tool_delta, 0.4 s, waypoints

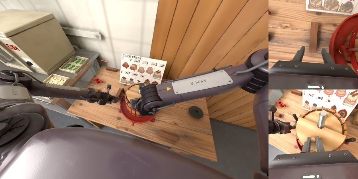R 23 503 278, -14 79 60, 97 0 23, 17. L -172 682 397, 15 84 52, 96 0 -28, 56. Base. Camera 1476, 0 81 58, 100 0 0

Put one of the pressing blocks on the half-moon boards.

R485500521499500499483 L500499553500500499500 B500500500
